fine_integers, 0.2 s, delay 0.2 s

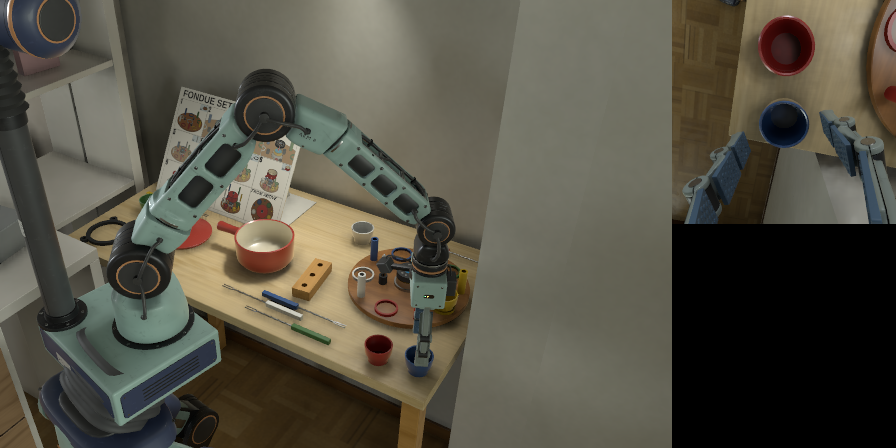R 397 -349 79, 0 0 -100, 77 64 0, 79. Base. Camera -423 -888 997, 61 57 -56, 69 -72 1
39662,-34897,7856,-13288,-28455,-1,7886,0,0,0

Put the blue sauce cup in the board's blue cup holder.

39720,-34889,7139,-13243,-28492,15,7887,-4,-12,-1
